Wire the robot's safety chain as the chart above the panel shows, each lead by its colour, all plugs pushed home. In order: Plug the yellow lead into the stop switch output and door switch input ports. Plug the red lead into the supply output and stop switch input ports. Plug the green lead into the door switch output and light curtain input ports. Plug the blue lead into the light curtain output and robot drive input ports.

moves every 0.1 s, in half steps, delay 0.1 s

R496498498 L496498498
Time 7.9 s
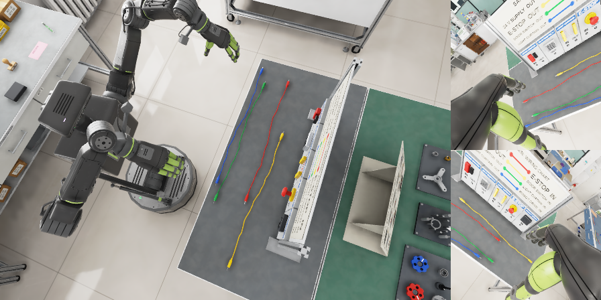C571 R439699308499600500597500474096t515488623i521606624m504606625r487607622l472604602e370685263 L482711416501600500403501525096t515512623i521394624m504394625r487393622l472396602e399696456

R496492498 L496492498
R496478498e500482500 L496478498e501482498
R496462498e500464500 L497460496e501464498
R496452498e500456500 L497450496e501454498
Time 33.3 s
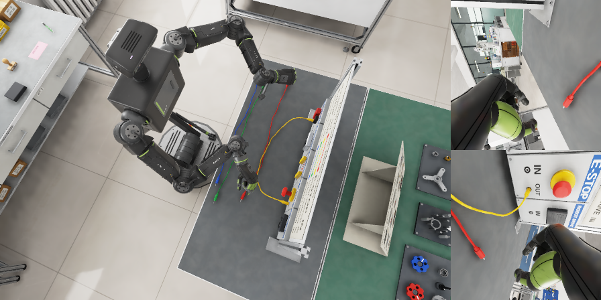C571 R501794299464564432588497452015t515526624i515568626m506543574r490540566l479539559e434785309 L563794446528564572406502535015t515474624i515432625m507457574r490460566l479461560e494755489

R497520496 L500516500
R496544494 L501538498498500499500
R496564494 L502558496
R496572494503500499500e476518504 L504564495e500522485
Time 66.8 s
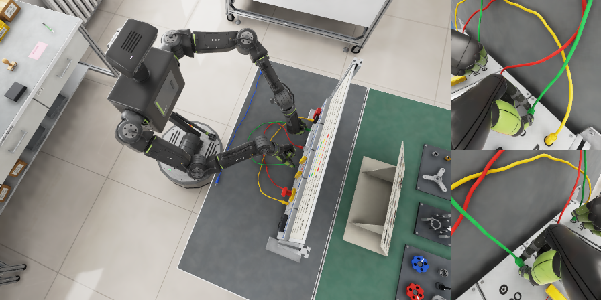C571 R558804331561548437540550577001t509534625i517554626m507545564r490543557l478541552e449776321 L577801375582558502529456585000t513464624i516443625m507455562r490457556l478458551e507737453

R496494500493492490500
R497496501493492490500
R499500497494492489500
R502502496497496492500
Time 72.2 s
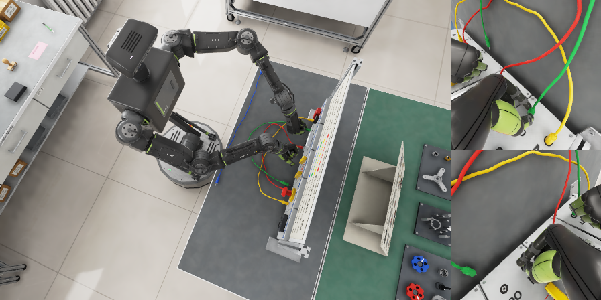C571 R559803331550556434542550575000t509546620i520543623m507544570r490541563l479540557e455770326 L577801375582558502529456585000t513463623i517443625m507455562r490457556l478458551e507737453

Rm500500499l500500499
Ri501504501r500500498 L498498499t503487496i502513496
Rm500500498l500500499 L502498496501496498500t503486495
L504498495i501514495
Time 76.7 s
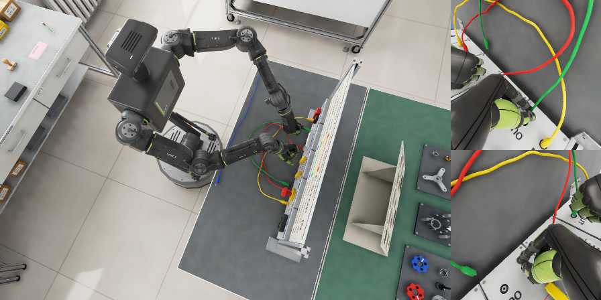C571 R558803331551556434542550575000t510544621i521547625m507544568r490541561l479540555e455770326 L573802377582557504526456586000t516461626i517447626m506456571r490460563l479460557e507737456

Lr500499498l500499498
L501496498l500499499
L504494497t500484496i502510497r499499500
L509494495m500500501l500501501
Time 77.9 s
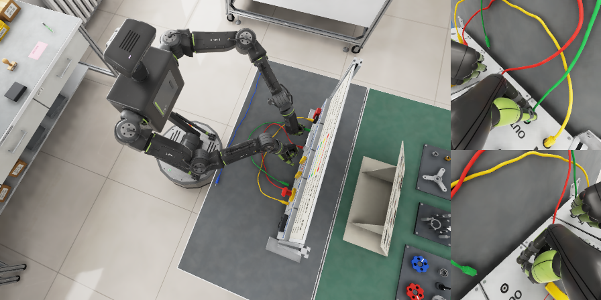C571 R558803331551556434543550575000t510544621i521547625m507544568r490541561l479540555e455770326 L576802375582558504527456586000t519462627i516447626m506456569r490459562l479461556e507736452

hold
L518498500
L520498500
L520498500
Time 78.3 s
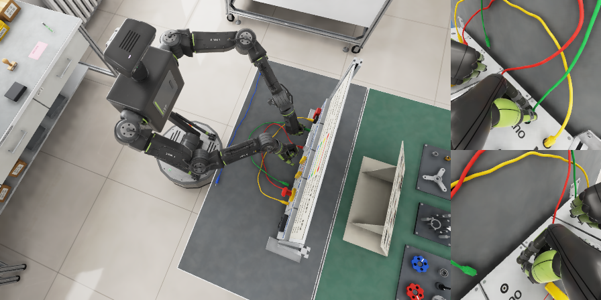C571 R558803331551556434542550575000t510544621i521547625m507544568r490541561l479540555e455770326 L576801375581558504527456586000t519462627i517447626m506456569r490459562l479461556e507737452

L522498499
L524498500
L524498500
L527498499
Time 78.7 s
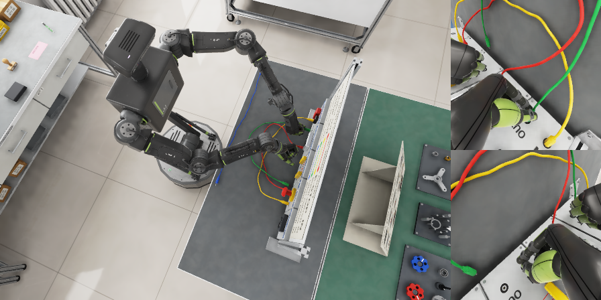C571 R558803331551556434543550575000t510544621i521547625m507544568r490541561l479540555e455770326 L576801375581558504527456586000t519462627i517447626m506456569r490459562l479461556e507737451

hold
hold
hold
L507500503t497483495
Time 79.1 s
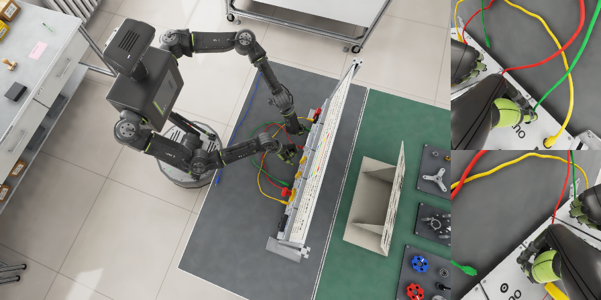C571 R558802331551556434543550575000t510544621i521547625m507544568r490541561l479540555e455770326 L576801375581558504527456586000t519463627i517448626m506456569r490459562l479461556e507737451

L495500506t496488496i500505498m500500502r500500501l500500501
L494502504t496500498i499497499m500500503r500500502l500500502
L494500504t498507498i499491499m500500504r500501504l501501503
L491498505t498508498i499490500m500500503
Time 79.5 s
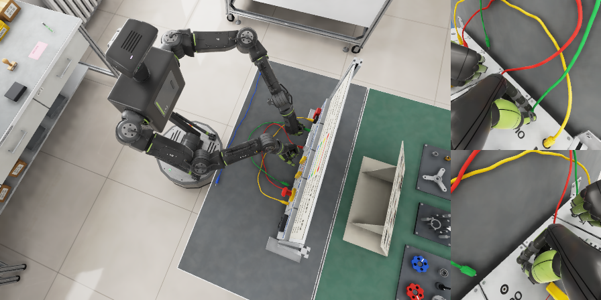C571 R559803331550556434542550575000t510544621i521547625m507544568r490541561l479540555e455770326 L575802376582557504526456586000t516464626i516443625m506456572r490460564l479461558e507736454

L487498505t499508498i499491500l500500502
L484498506t499504499i499497500
L487498505t500501500
L492498503i500501500
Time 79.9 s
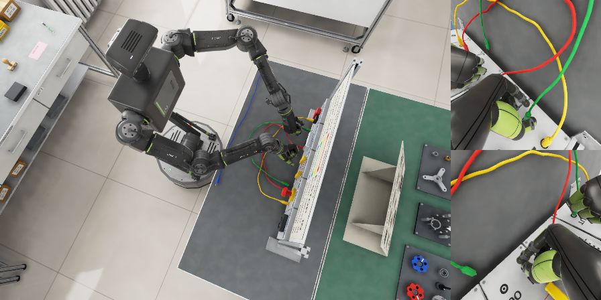C571 R559803331551556434542550575000t510544621i521547625m507544568r490541561l479540555e455770326 L573802377582557504526456586010t515471624i515436625m506456574r490460566l478461560e507736456

hold
Rt502499500 Lt500499500
hold
Lt500495500i500505500
L499500497
L501500494t500496500i501505500
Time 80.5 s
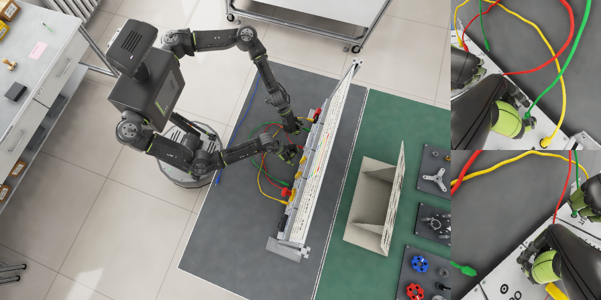C571 R559803331550556434542550575000t510544621i521547625m507544568r490541561l479540555e455770326 L573802377582557504526456586005t515468624i515439626m506456574r490460566l478461560e507736456

Lt500496500i501505500
Lt500496500i501505500
Lt500496500i500505500
L497498501t500496500i500505500
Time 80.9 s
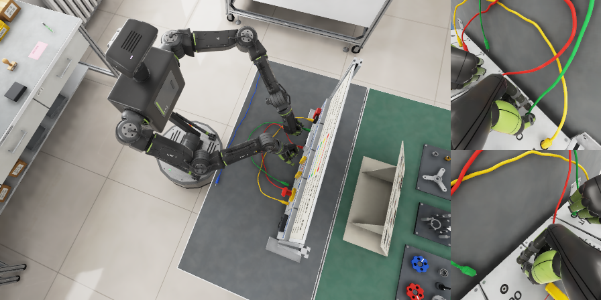C571 R559803331550556434542550575000t510544621i521547625m507544568r490541561l479540555e455770326 L574802376582557504526456586000t515463624i516445626m506456574r490460566l478461560e507736455

hold
Lt500494498i501506498
Lt501488496i502511496m500500497r500500497l501500497
Lt501487496i502512496
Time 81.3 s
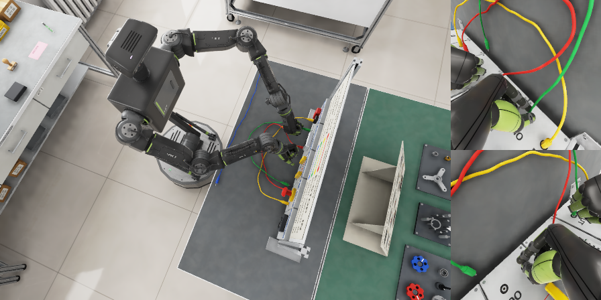C571 R559803331550556434542550575000t510544621i521547625m507544568r490541561l479540555e455770326 L573802377582557504526456586000t515462625i516447626m506456574r490460566l478461559e507736455

Lm500500497r500500497
Lt501487496i502513495m500500497r500500497l501500497
Lt500490497i501509497m500500497
L501496498m500500497r500499498l500499498
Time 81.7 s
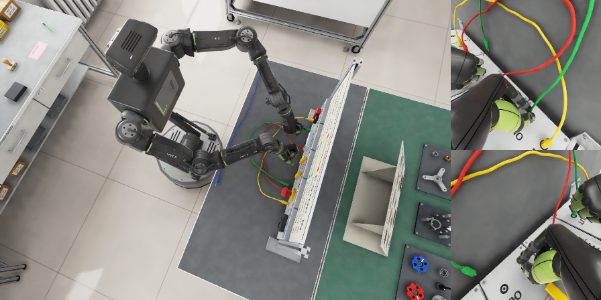C571 R559803331551556434542550575000t510544621i521547625m507544568r490541561l479540555e455770326 L573803377582557504526456586000t515462625i516448626m506456570r491460561l479461555e507736455

L502494496m500500499
L506494496r499499500l500499501
L513492495m500500501r499499501
L516492494t501489496i502510496l500500501
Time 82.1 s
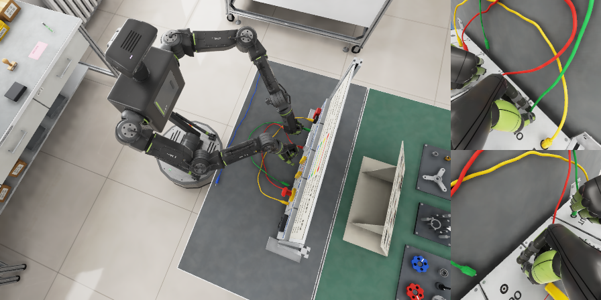C571 R558803331551556434542550575000t510544621i521547625m507544568r490541561l479540555e455770326 L574802377582557504526456586000t516462625i516447626m506456568r490459560l479460555e507736454

L520492494t500488496i502512496
L523494493t500486496i502513496
L523494493t500485495i502514495m500500499r500500499l500500499
hold
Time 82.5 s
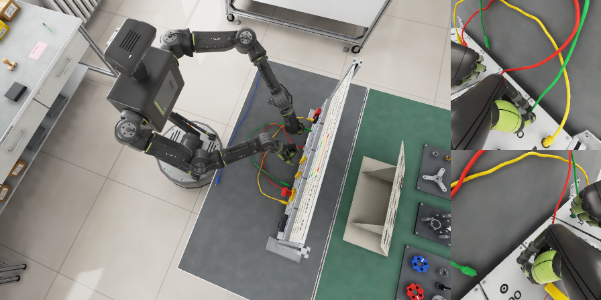C571 R558803331551556434542550575000t510544621i521547625m507544568r490541561l479540555e455770326 L576802376582558504526456586000t517463625i517448626m506456569r490459561l479460555e507737452

Lt500482494i503516494
Lt500481493i503517493m500500499r500499499l501500499
hold
L513496500t498480492i500518492m500500499r500499499l500500499
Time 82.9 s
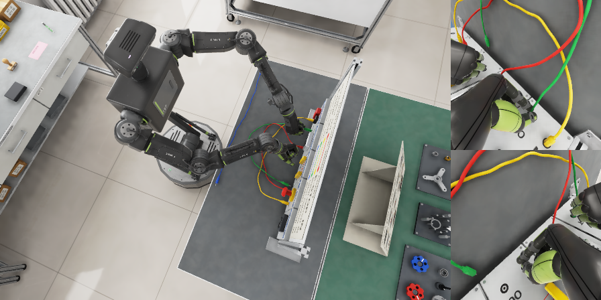C571 R558803331551556434542550575000t510544621i521547625m507544568r490541561l479540555e455770326 L576802375582558504526456586000t519463625i519448626m506456567r490459560l479460554e507737452

Rt502495501i500505501m500500501r500500501l500500501 L504496502t498487495i500512495m500500501r500500501l500500501
Rt501486502i499514503m500499504r500499503l500500502 L494496504t497501498i498496499m500500505r500502503l501501503e501492507
Rt501481502i498521503m500500505r500498504 L495498502t498511500i498483501m500500506r500501503l501502503e500492504
R494496499t502486501i498519501m500500505r500499503l500500502 L493496501t498512500i498484499m500500506l501502503e499494502
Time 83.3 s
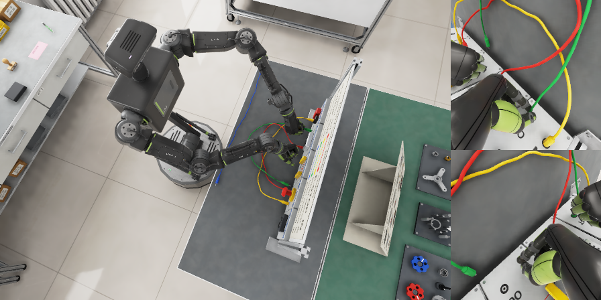C571 R559803331550556434542550575000t511536622i520553626m507543571r490540563l478540557e455771326 L576802376582557504526456586000t517463624i517445626m506456570r490460562l479461556e507736453

R483490503t502493501i498516501r500500502l500500502 L475488506t499511500m500500502r500500502l500500502
R471488504501500498500i499508499 L461476513t499504500i499497499m500500501r500500502l500500502
R464494501509498495500t501499501i498501499 L447472533495502502500t500501500r500500502
R465492495517494492500t501500500i498498498 L447460557489502504500r500500502l500500501
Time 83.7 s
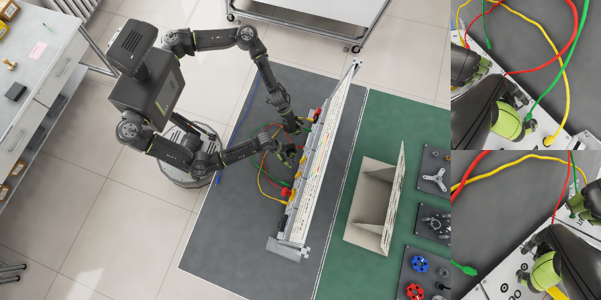C571 R555802332551556435543549576017t513525624i518570628m507544575r490540566l478540559e451774322 L570799378582557503526457586016t515475624i515432625m506456574r490460564l479462559e506732461

R466494482522492490500 L464458587484504506500l500499501
R471496473526492488500t501501500i499500499l501499501 L489460605481506509500
R477498465528492487500 L515474600478506510500
R483500461528492487500i499500500 L534486580479504508500
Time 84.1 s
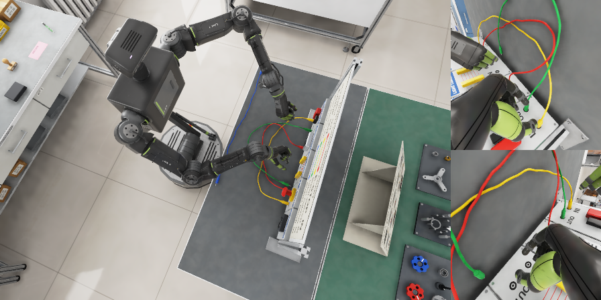C571 R549802328559562449541531586015t514525624i516568626m507544575r490540566l479539560e441780313 L565791397579561493531470590016t515475624i515432625m507456574r490460566l479461560e499730485

R487502457526494486500t501500501 L539498549481504507500
R487502457526494488500 L534504522487504505500
R489502462523494489500 L519504507493502501500
R490500469520494490500
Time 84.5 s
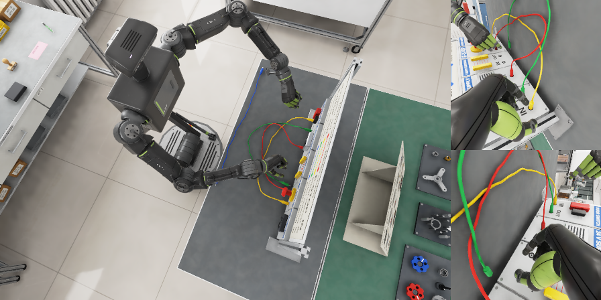C571 R547802320568565465539509592015t514526625i515568626m507544575r490540566l479539560e434783307 L572792406576563483535482592016t515475624i515432625m507456574r490460566l479461560e497737489

R490498478515496492500
R493496486510496493500
R496498494505498498500
hold
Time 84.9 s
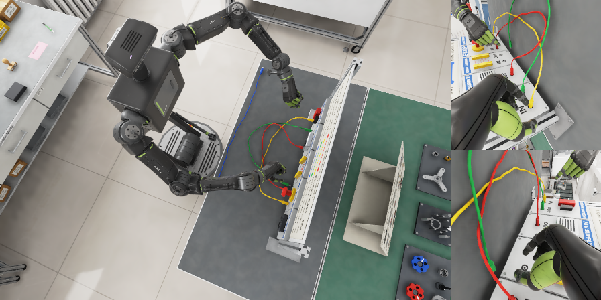C571 R546802316572564474536498593015t514526625i515568626m507544575r490540566l479539560e431784305 L572791406576562483535483592016t515475624i515432625m507456574r490460566l479461560e497737489

hold
hold
R504512497t501502500i500498500
R511526492t501507499i500494499m500500499l500500499
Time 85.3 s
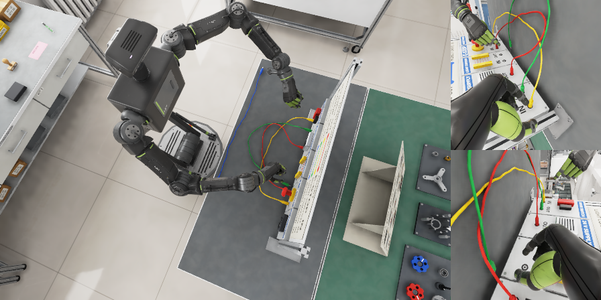C571 R546803316572564474536498593015t514526625i515568626m507544575r490540566l479539560e432784306 L572792406576562483535483592016t515475624i515432625m507456574r490460566l479461560e497737489

R513538486t500502500i499499500l500501500
R513544482i499500500
R508542482i500501500
R503534484t500499500m500500501
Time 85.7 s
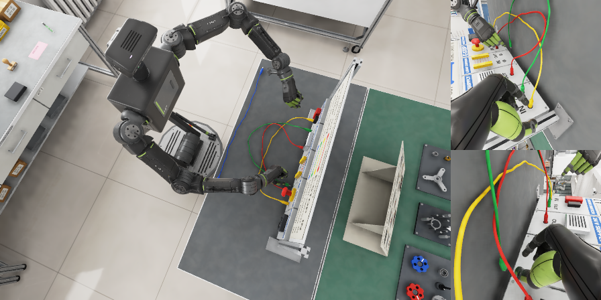C571 R549812313572565474536498593011t515529625i515566626m507544574r490540566l479539560e434784308 L573792406576562483535483592016t515475624i515432625m507456574r490460566l479461560e497737489

R497528488
R496522494l500499500
R497516496
R496508498
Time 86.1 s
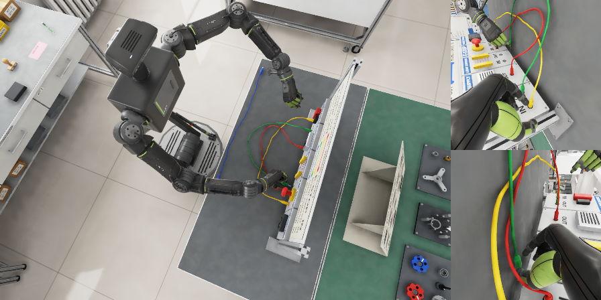C571 R550818311572564474536498593011t515528625i515566625m507544575r490540566l479539560e435785310 L572792406576562483535483592016t515475624i515432625m507456574r490460566l479461560e497737489

R496504498
hold
Rt501499500
hold
Rt501505500i500496500
R498498499
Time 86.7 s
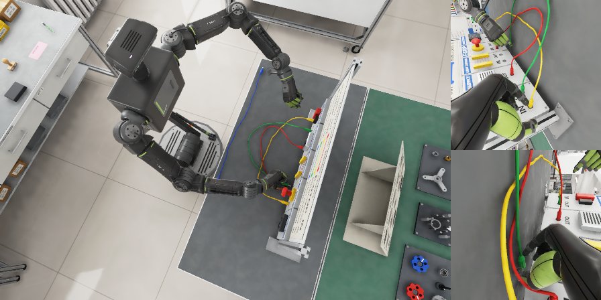C571 R550819311572564474536498593011t514528624i515565625m507544575r490540566l479539560e435785310 L572792406576562483535483592016t515475624i515432625m507456574r490460566l479461560e497737489

R498500499501500498500t501505500i500495500
R500504500504500497500t501505500i500495500
R498510499508500497500t501505500i501495500
R496514498510500498500t502506500i501495500
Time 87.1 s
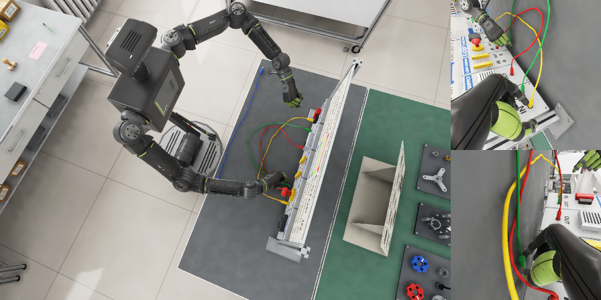C571 R550819311573564475536496593004t513533625i516560626m507544575r490540566l479539560e435785310 L572791406576562483535483592016t515475624i515432625m507456574r490460566l479461560e497737489

R496518498508500497500t502502500
R498518499t504513496i502487496m500500498r500500499l500501499
Rt505525491i504476490m500500497r500500497l501500497
R499518497503500504500t507533485i506469484m500500497l501500497
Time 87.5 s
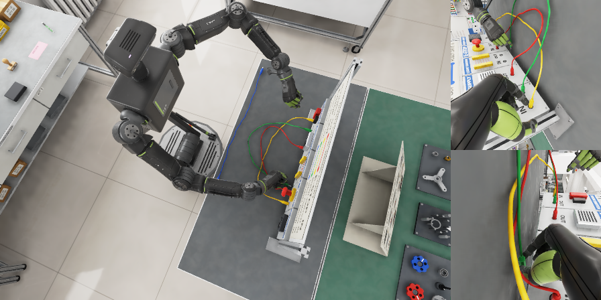C571 R550820311575562478536491593001t512535625i516558626m507544574r490540565l478539559e435786311 L572791406576562483535483592016t515475624i515432625m507456574r490460566l479461560e497737489

Rt506531486m500500497r500500497l501501497
Rm500500497r500500497l501501497
R495518496498500504500m500500497r500500497
Ri506470485m500500497r500500497l500500498
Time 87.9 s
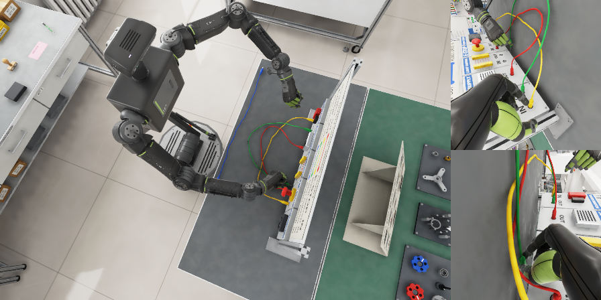C571 R550820311575563479536489593000t510537624i516557626m507544570r490540561l479540555e435786311 L572791406576562483535483592016t515475624i515432625m507456574r490460566l479461560e497737489

hold
R495514497t508528488i506472487m500500497r500501498l500500498
R491492505t507524490i504476489m500500497r500501498l500501498
R487470514496498505500t507521492i504478491m500500497
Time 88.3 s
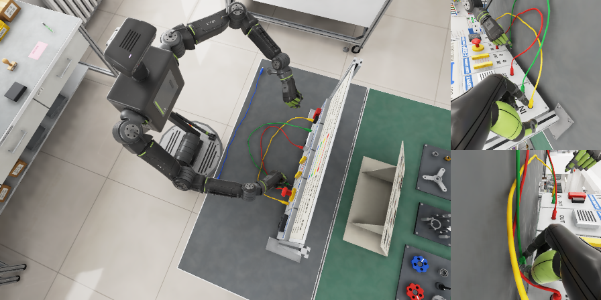C571 R550820311575563478536490593000t510537624i516558626m507544566r491540558l479540553e434786311 L572792406576562483535483592016t515475624i515432625m507456574r490460566l479461560e497737489

R486452525488496508500t506520493i503480492m500500497r499501499l500501499
R487450532478496510500t506513496i500486495m500501498r499501499l500501499
R490454540470496512500t506508498i501491497
R497458545466496515500m500501500r500502500
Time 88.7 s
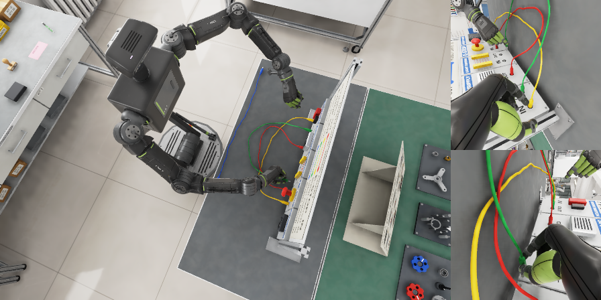C571 R548811317571565472533504594000t511536624i516558626m507545563r490541557l478542551e434784307 L572791406576562483535483592016t515475624i515432625m507456574r490460566l479461560e497737489

R504464548466496515500t503509498m500500501r500501500l500500501
R508472548468496516500i501491497m500500502r500501501
R514478542468496516500i500492497r500500501
R519482535467496513500t502510497i501491497l501499501
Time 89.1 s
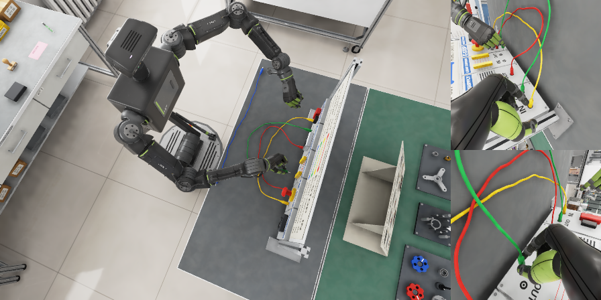C571 R549804327564564458528531591001t512535625i516558626m507545564r490543557l478542552e443777311 L573792406576562483535483592016t515475624i515432625m507456574r490460566l479461560e497737489

R519486525473496511500t502509497i501492498m500499501
R519492516478496510500
R522498506489498506500r500500501 L496496498
R521500499
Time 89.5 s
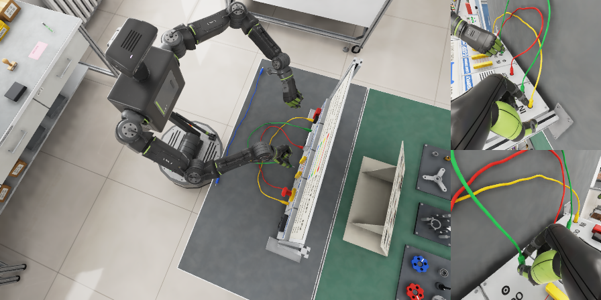C571 R554802331561560447523551583001t512536625i516558626m507544565r490542558l479541553e451770318 L573792406576562483535483592016t515475624i515432625m507456574r490460566l479461560e497737489

R511500496500500500500t501508498
R501498498
hold
hold
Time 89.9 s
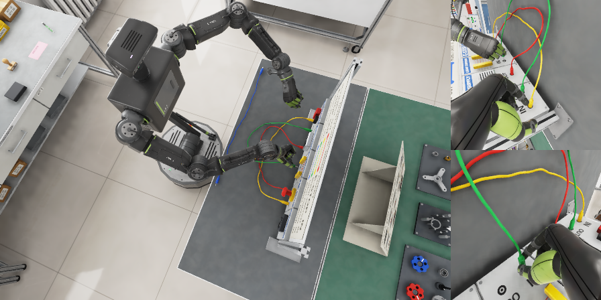C571 R557803331560560447522551583001t512535625i516558626m507544565r490542559l479541553e453769319 L573792406576562483535483592016t515475624i515432625m507456574r490460566l479461560e497737489

hold
hold
R503498499499502497500t501510498i501490497
R509500500498506495500t501510497r500500499
R508500502498508495500i502490497
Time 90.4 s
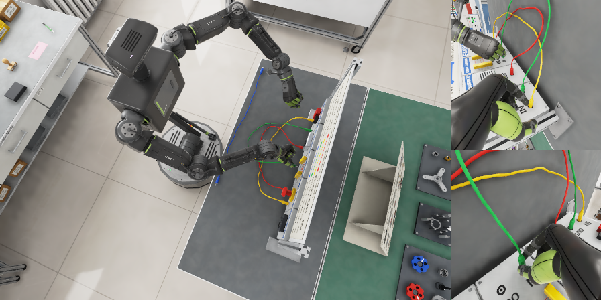C571 R558803331560558445525551582000t511535625i516558626m507544565r490542558l479541553e453769320 L572791406576562483535483592016t515475624i515432625m507456574r490460566l479461560e497737489

R504500500497508496500
R503500499499506497500
R504500497
R504498497
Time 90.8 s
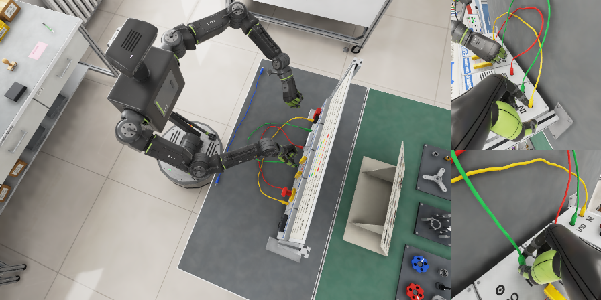C571 R560804331559557442530551581000t511536624i516558626m507544565r490542558l479541553e454768322 L573792406576562483535483592016t515475624i515432625m507456574r490460566l479461560e497737489

R504496497
Rt502510497i501489496m500501499l500501499
Ri501490497
R499498497t502511497i501489496r500500499
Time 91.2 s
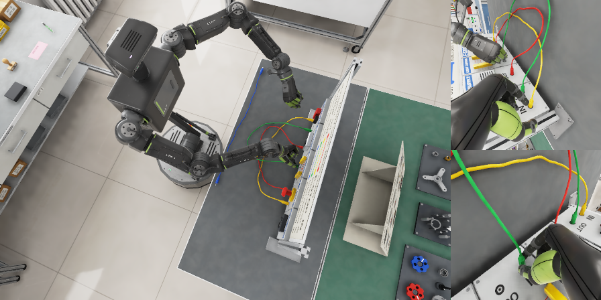C571 R560803331559557442530551581001t511535625i516557626m507545565r490542558l478541552e455768323 L572791406576562483535483592016t515475624i515432625m507456574r490460566l479461560e497737489

Rt502513496i502488495m500500499r500501499
Rt502515496i502486495r500501499l500500499
Rt503519494i503482493
R501496498t504527489i505475488
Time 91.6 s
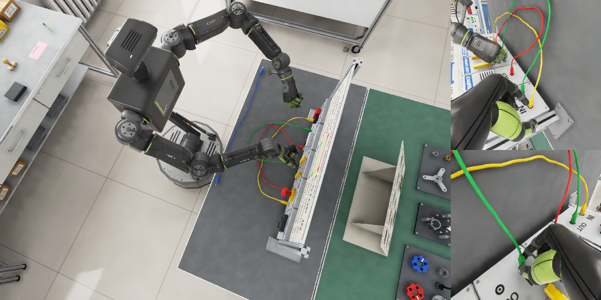C571 R560803330559557442530551581000t511536625i516557626m507545564r490543557l478542551e455768323 L572791406576562483535483592016t515475624i515432625m507456574r490460566l479461560e497737489

R504496495t504529488i505472487
Rm500500499
R503498495499498497500r499500499
R503500493
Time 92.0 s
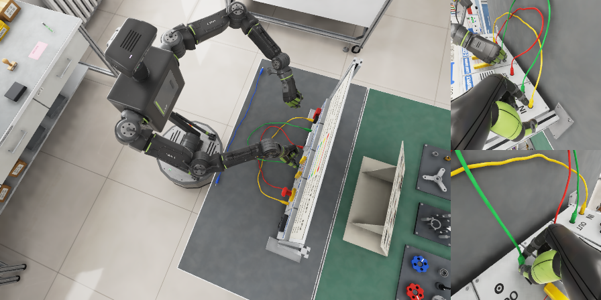C571 R561803330560556442530551581000t511536624i517556626m507545563r490543556l478542551e455767323 L572791406576562483535483592016t515475624i515432625m507456574r490460566l479461560e497737489

R503500493498496499500
hold
hold
R498498499500502500500
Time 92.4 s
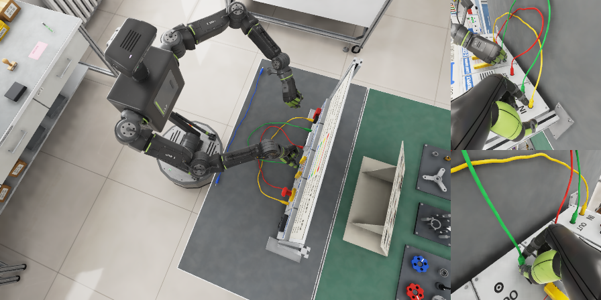C571 R561803330561556443529552581000t510537624i517556626m507545563r489543556l478542551e455767323 L572791406576562483535483592016t515475624i515432625m507456574r490460566l479461560e497737489

Rt507528488
hold
hold
hold
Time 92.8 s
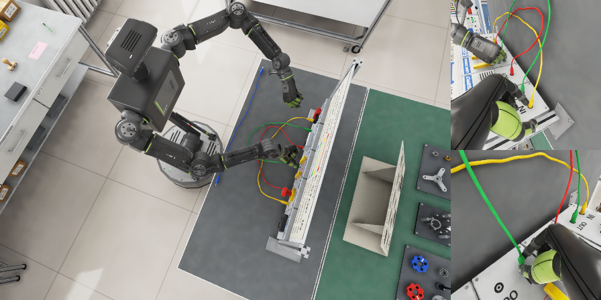C571 R561803330560556442529552580000t511537624i517557626m507545563r489543556l478542551e455767323 L572791406576562483535483592016t515475624i515432625m507456574r490460566l479461560e497737489

hold
R501500498501500498500t508533484i505468483
R504500495500500496500t508534483i505467482
R507500494498500495500
R512500492
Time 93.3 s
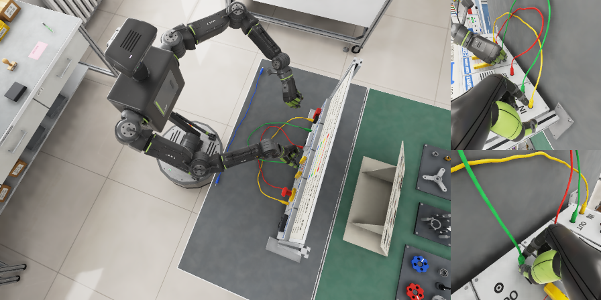C571 R561803330561554442531551580000t511537624i517557626m507545563r489543556l478542551e455768323 L572791406576562483535483592016t515475624i515432625m507456574r490460566l479461560e497737489

R513500491
R513498491
R517498488
R514496489
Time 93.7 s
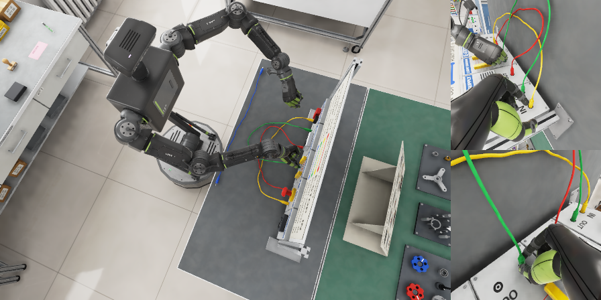C571 R563803329561554442531551580000t511537624i517557626m507545563r489543556l478542551e456766325 L572791406576562483535483592016t515475624i515432625m507456574r490460566l479461560e497737489

R511496490
R511496490499500497500
hold
hold
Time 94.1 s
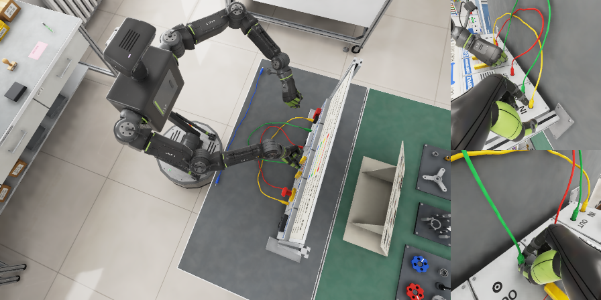C571 R563803329561554442531551580000t512537624i517557626m507545563r489543556l478542551e456766325 L572791406576562483535483592016t515475624i515432625m507456574r490460566l479461560e497737489

R501498494t503518494i502482493 L496496500500492500500
R491500496t499500500i500499500 L492494503498484499500
R490500498t500498500i500502500 L482490509498480499500
Rt501496500i500504500 L473488516498476499500e488480521
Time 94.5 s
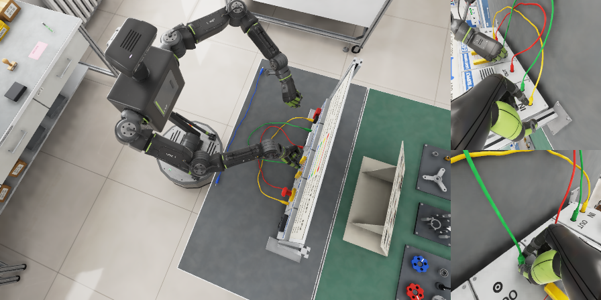C571 R563804330561553442531551580002t511535624i517559627m507545563r489543556l478542551e455768323 L571791408578562490526483595016t515475624i515432625m507456574r490460566l479461560e496732490

R487496500t502491500i499509499m500499503r500499502l500499501 L463488523496472500500
R478492505t503489500i498511499m500499506r500500504l501497503e498504495 L458494533496468500500e474530541
R469488510t502493500i498506499m499500506r500499504l501498505e489514486 L459492541496464498500e470540541
R452484513501506498500t502498500m499500506r501497504l501499503 L455494554495460496500e464534545
